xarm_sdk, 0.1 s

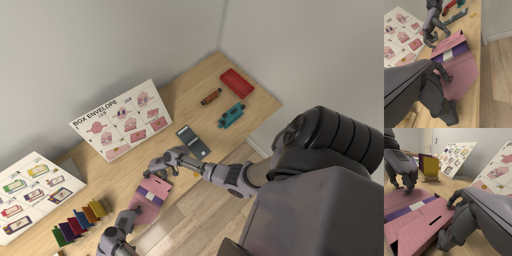R 407 -49 822, -6 47 -88, 90 41 16, 37, tips 16 11 115, 24 83 116, 5 43 74, -11 40 66, -27 38 59. L 388 163 805, -1 3 -100, -32 95 4, 31, tips 15 -12 109, 23 -73 110, 5 -44 74, -11 -40 66, -27 -38 59. Base. Camera 188 -50 1768, 18 -33 -93, -87 -49 0
right.set_servo_cartesian([407.4, -49.0, 821.6, 170.0, -26.3, 119.0])
right.set_gripper_position(331)
right.move_thumb(15.8, 10.8, 114.7)
right.move_index(24.1, 83.3, 116.1)
right.move_middle(5.0, 43.1, 73.9)
right.move_ring(-11.3, 39.9, 65.8)
right.move_little(-27.0, 37.5, 59.4)
left.set_servo_cartesian([387.8, 162.6, 804.8, 177.9, 0.1, -161.5])
left.set_gripper_position(279)
left.move_thumb(15.1, -11.8, 109.3)
left.move_index(23.3, -73.0, 109.7)
left.move_middle(5.0, -43.5, 74.1)
left.move_ring(-11.3, -40.2, 65.9)
left.move_little(-27.1, -37.7, 59.3)
base.move(0.0, 0.0, 0.0)

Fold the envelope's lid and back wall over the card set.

right.set_servo_cartesian([405.6, -49.4, 818.8, 170.6, -26.4, 118.5])
right.set_gripper_position(315)
right.move_thumb(17.3, 10.5, 114.6)
right.move_index(24.1, 80.4, 116.3)
right.move_middle(5.0, 43.4, 73.3)
right.move_ring(-11.5, 39.9, 65.9)
right.move_little(-27.2, 37.5, 59.2)
left.set_servo_cartesian([388.2, 178.0, 809.8, 180.5, 0.1, -161.5])
left.set_gripper_position(293)
left.move_thumb(15.1, -12.8, 109.3)
left.move_index(23.3, -78.0, 110.7)
left.move_middle(5.0, -43.5, 74.2)
left.move_ring(-11.4, -40.2, 66.0)
left.move_little(-27.1, -37.8, 59.4)
base.move(0.0, 0.1, 0.0)
